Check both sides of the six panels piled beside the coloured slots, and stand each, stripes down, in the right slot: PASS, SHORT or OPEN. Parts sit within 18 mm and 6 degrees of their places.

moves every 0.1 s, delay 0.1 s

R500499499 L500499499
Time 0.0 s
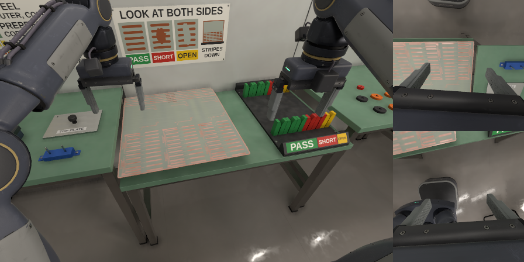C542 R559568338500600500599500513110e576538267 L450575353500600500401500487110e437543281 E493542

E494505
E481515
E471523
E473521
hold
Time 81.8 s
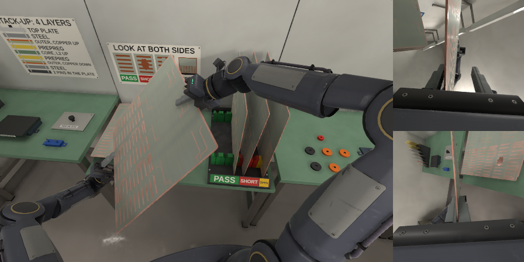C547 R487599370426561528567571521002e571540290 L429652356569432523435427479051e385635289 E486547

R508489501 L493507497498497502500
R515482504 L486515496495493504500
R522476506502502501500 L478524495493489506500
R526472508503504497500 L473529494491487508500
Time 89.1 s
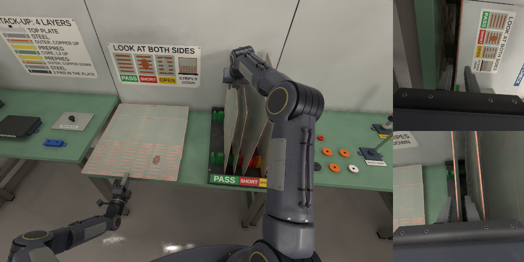C547 R544629437504586550600500491024e555568331 L413720375509500600500400500022e386657276 E486547

R500497497 L500499504
R500489495 L501499512
R500480493 L502499522
R499472491 L503499530
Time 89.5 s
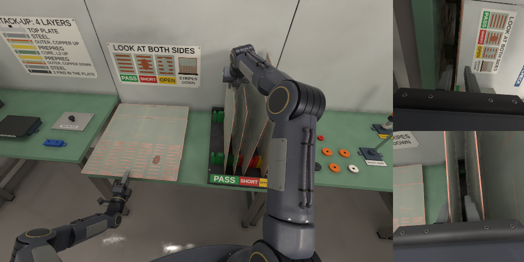C547 R543625436505586550600500491024e556565329 L414720380509500600500400500022e389657280 E486547

R499466487 L504499531
R498464483500500502500 L503499524
R497465477499499504500 L502499515499499500478
R496471470498497507500 L501499506
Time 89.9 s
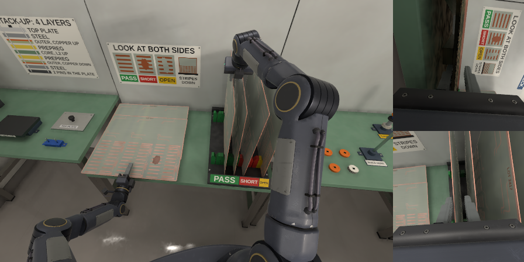C547 R543612430503586550600502491024e556560324 L415720391509500600500400499022e394658286 E486547

R494478464497496510500 L500499501500500500500
R494483460496495512500
R493487459495494513500
R493491459495494513500
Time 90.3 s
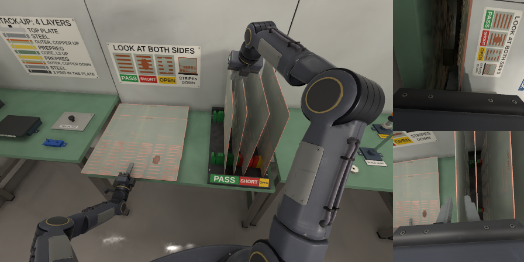C547 R540604416488588546599515497024e564551313 L415720392508500600500400500001e396658287 E486547

R493493460496495514500
R493495460496495514500
R494496461496495513500 L501497499502500500500
R494497462495494513500 L501496498504500500500
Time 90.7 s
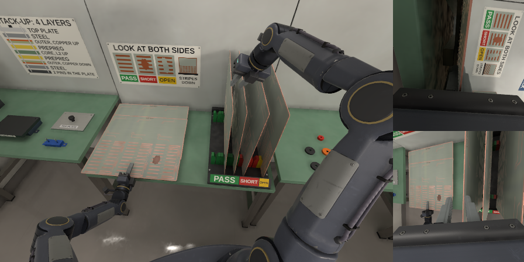C547 R537601399467586539594534503024e572545301 L415720392508500600500400500002e395658287 E486547

R494498461495494514500 L506492495506500500500
R495499462496495514500 L514489491e498505494
R497499463496495513500 L520480486506500499500e492501491
R499500463496494513500 L520468482507500499500e486494488
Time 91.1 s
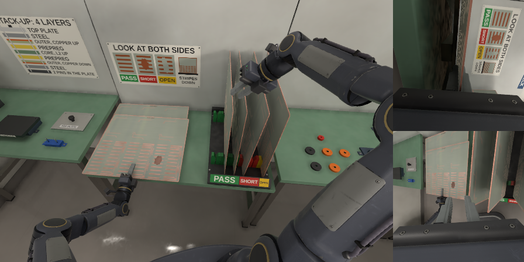C547 R535601384449580531585552507024e576542290 L419718389508499600501400499002e394658285 E486547

R500502464496494514500 L516453479510501499500e481487487
R502503466496495513500 L509447478512503498500e479483486
R503504466495495513540 L500446475513506498500
R505506467495494513540 L492449471514510498500
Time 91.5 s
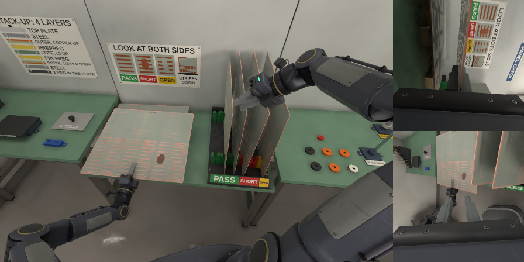C547 R535602370432570522573567510024e578540282 L424701381511492599499400492002e385652280 E486547

R507508467496494514540 L486455469515513498500
R509509469496494513540 L484463471514514497500
R511511470496495513540 L483468473513515496500
R513513472496495513540 L483472475513515495500
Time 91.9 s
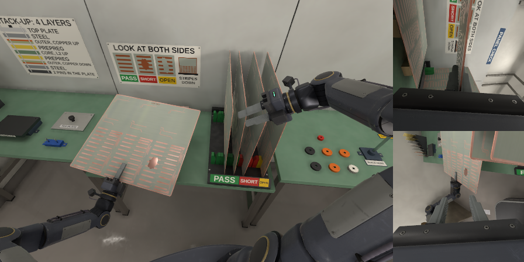C547 R539606355417555511556582511056e579540279 L418684367533475591491403477002e375636272 E486547

R516514473496494513540 L485474478512515495500
R519517475496494513540 L487475481512515494500
R520519475495494513540 L491475484511515493500
R520520475495494514531 L496475486511516493500
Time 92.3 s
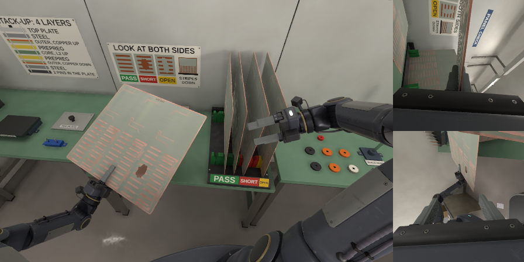C547 R546612346409540502541591510086e582542282 L413675360550463578480407469002e373632272 E486547

R520521476496495513500 L500477489510515493500
R520524476496495513500 L504476491509516492500
R517527478496495512500e527527518 L508477494508515491500
R515531480496495511500 L512477496507516491500
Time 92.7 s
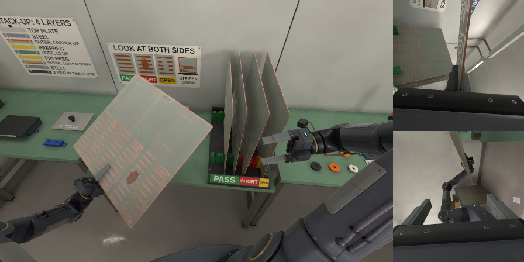C547 R554622337403522493521597506110e591549290 L414667355564451560465413467002e375631275 E486547

R511531484498496509500 L516478499507516490500
R505531489498497507500 L520477501506516490500
R501526494499498504500 L523478502505515490500
R500521496499498502500 L524479501505514490500
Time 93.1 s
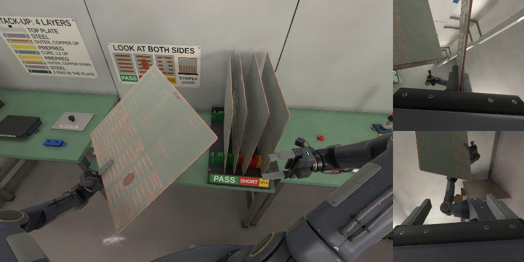C547 R557636331401508488508600503110e602564298 L422658356571440537446420473002e380632284 E486547

R500513497 L522482501505512490500e513513512
R499506498500500500500 L517485501504509491500e509515505
L511490500502506493500e506512502
Le504506502
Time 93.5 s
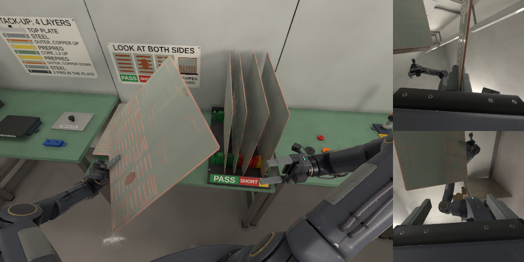C547 R557639331401508487507600502110e604567300 L429652356570433523436426479002e384636288 E486547

hold
R500499499
hold
hold
R495492504501501498460 L500496499501501496500
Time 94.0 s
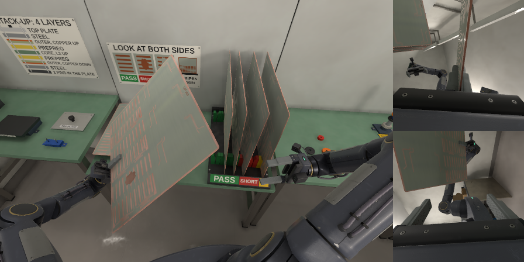C547 R557639331401508487508600502110e604567300 L429652356570433523436426479002e384636288 E486547

R488484511502502496460
R481475517504503494460
R477470521504504493460
R474466524505505492460
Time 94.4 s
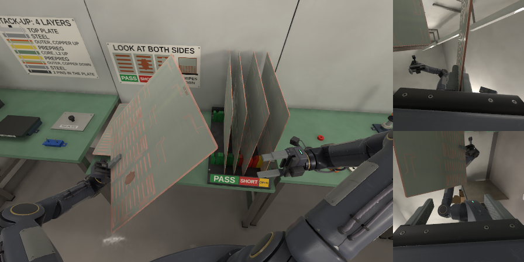C547 R553634335401513490513599505093e600561298 L430652356570432523435427479002e384636288 E486547

R472463526506505491467
R473464526505505491500
R472462528505505491500
R473464527505505491500
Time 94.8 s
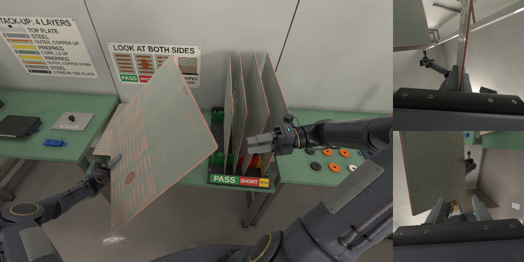C547 R541619346404526498526596511046e589549292 L430652356570432523435427479002e384636288 E486547

R473463526506505491500
R473463526506506491500
R473464526506506491500
R472464526506505491500
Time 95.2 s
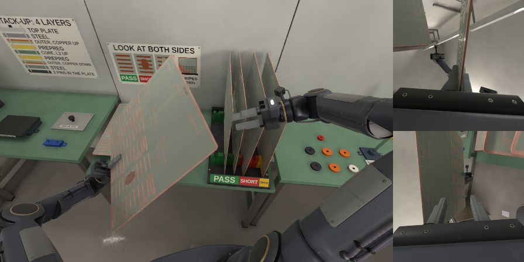C547 R530604358408539507539591516046e582543285 L430652356570432523435427479002e384636288 E486547

R471464525506505491500
R469464524506506490500
R468468521506506490500
R463478512506506491500
